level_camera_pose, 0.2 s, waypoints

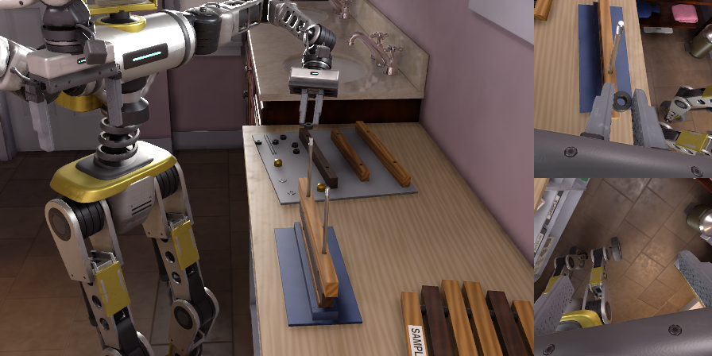R -267 341 820, 0 100 0, -62 0 -78, 110. L 99 508 1279, -14 71 -69, -98 -1 19, 19. Base. Camera 778, 0 46 89, 100 -1 0
R433585455500600500438500422110 L525627570486571431402499519019 B500500500

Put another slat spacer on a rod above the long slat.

L526622560484571431402500522013
